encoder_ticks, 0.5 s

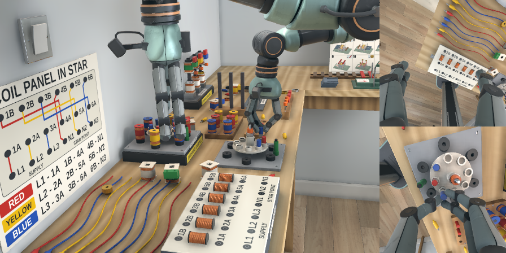R joints -23 20 108 18 -80 40, 306 -326 880, 7 -1 -100, 83 -56 6, 0, tips 0 -9 145, 12 12 147, -12 4 145. L joints 39 -14 69 -11 -109 95, 599 129 1081, 0 0 -100, 0 -100 0, 126, tips 0 75 145, 12 -74 147, -12 -74 147. Torso joints 915. Base. Camera 639 792 1288, -10 -94 -32, -99 13 -5
1783,2278,3279,2250,1136,2505,0,0,-9,145,12,12,147,-12,4,145,2495,1893,2834,1922,809,3131,126,0,75,145,12,-74,147,-12,-74,147,915,0,0,2048

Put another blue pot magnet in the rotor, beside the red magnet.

1791,2262,3239,2239,1166,2487,0,0,-4,143,12,5,144,-12,4,144,2495,1893,2835,1922,809,3131,126,0,75,145,12,-74,147,-12,-74,147,915,0,0,2048
